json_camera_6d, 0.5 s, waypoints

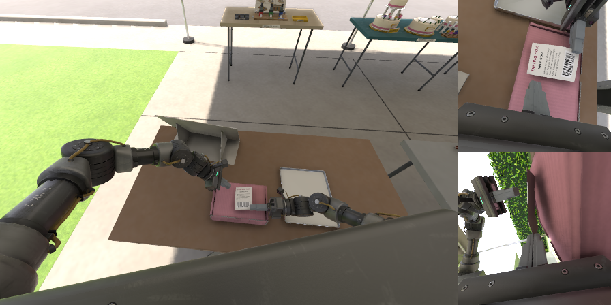R 100 236 721, -99 4 10, 11 59 80, 0. L -7 149 756, 59 52 62, -9 81 -59, 0. Base. Head -10 54. Camera 1615, 0 -59 -81
{"right": {"position": [0.100, 0.236, 0.721], "rotation": [0.025, -0.809, 0.587, 0.108, 0.586, 0.803], "gripper": 0.000}, "left": {"position": [-0.007, 0.149, 0.756], "rotation": [0.806, -0.288, -0.518, -0.088, 0.806, -0.586], "gripper": 0.000}, "base": [0.000, 0.000, 0.000], "head": [-0.175, 0.944]}

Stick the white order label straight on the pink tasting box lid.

{"right": {"position": [0.100, 0.253, 0.735], "rotation": [0.082, -0.806, 0.587, 0.110, 0.592, 0.798], "gripper": 0.000}, "left": {"position": [0.066, 0.180, 0.783], "rotation": [0.806, -0.287, -0.517, -0.088, 0.806, -0.585], "gripper": 0.001}, "base": [0.000, 0.000, 0.000], "head": [-0.173, 0.943]}
